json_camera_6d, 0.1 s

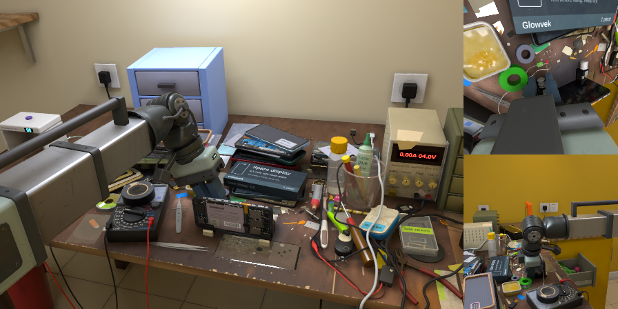R -29 106 817, 42 85 33, 84 -23 -48, 22. Camera 512, -6 -87 -49
{"arm": {"position": [-0.029, 0.106, 0.817], "rotation": [0.335, -0.479, 0.812, 0.843, -0.232, -0.485], "gripper": 0.022}}

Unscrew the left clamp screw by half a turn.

{"arm": {"position": [-0.029, 0.106, 0.817], "rotation": [0.335, -0.479, 0.812, 0.844, -0.232, -0.485], "gripper": 0.013}}
